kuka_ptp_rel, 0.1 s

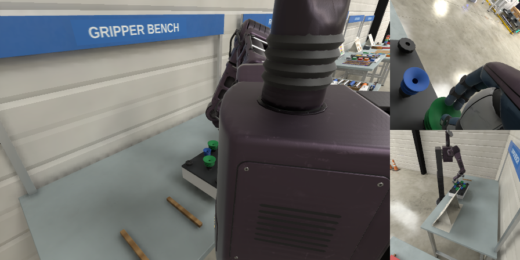R joints -1 113 -63 115 -82 60 6, 92 -477 163, 0 -1 -100, -100 2 0, 13, tips 13 28 103, 19 52 104, 5 54 104, -8 34 55, -18 33 50. Torso joints 793. Base. Camera 101 228 635, 20 -86 -47, -98 -22 -3

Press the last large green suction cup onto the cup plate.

PTP_REL {A1 -0.03, A2 -0.15, A3 0.03, A4 -0.18, A5 0.00, A6 0.03, A7 -0.08}
GRIP(25.2)
SET_thumb({thumb_x 0.0, thumb_y -1.2, thumb_z -0.1})
SET_index({index_x 0.0, index_y 1.3, index_z -0.1})
